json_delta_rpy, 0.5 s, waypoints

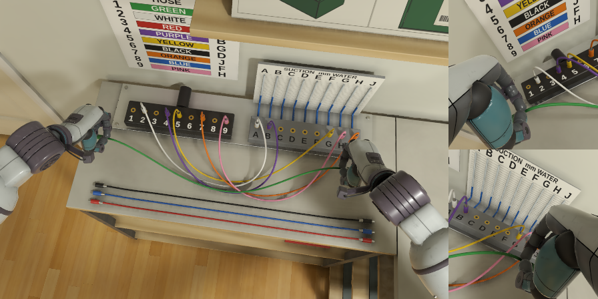R 814 -256 153, 1 13 -99, 100 2 1, 0, tips 24 49 134, 28 66 135, 9 56 78. L 800 370 153, 0 -13 -99, -100 -2 0, 0, tips 23 -49 134, 28 -65 136, 9 -56 79. Base. Camera 478 -9 1094, 34 6 -94, 16 -99 -1

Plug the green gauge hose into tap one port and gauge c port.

{"right": {"position": {"x": 66.7, "y": 93.7, "z": 38.8}, "rotation": {"roll": 21.1, "pitch": 0.4, "yaw": 0.1}, "thumb": {"thumb_x": 3.6, "thumb_y": 22.9, "thumb_z": -15.0}, "index": {"index_x": 4.3, "index_y": -19.9, "index_z": -13.9}, "middle": {"middle_x": 0.0, "middle_y": -0.1, "middle_z": -0.3}}, "left": {"position": {"x": 70.3, "y": -14.5, "z": 38.9}, "rotation": {"roll": -20.6, "pitch": -0.5, "yaw": 0.4}, "thumb": {"thumb_x": 5.0, "thumb_y": -23.0, "thumb_z": -14.0}, "index": {"index_x": 5.0, "index_y": 21.0, "index_z": -15.0}, "middle": {"middle_x": 0.0, "middle_y": 0.0, "middle_z": -0.3}}, "base": {"forward": -0.1, "left": 0.0, "turn_left": 0.0}}
